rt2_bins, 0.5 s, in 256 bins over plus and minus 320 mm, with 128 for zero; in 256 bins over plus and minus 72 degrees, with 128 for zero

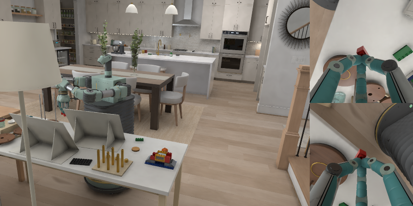R 332 -272 99, 0 0 -100, -46 89 0, 0, tips 0 -7 147, 6 4 147, -6 4 147. L 428 -111 149, 0 0 -100, 25 97 0, 0, tips 0 8 147, 5 -3 147, -6 -4 147. Base. Camera 1608 1500 833, -81 -51 -29, -54 84 5

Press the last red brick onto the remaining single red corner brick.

0 128 128 128 128 128 128 255 128 128 128 128 128 128 128 128 128 128 128 128 128 128 128 254 128 128 128 128 128 128 128 128 128 118 146 127
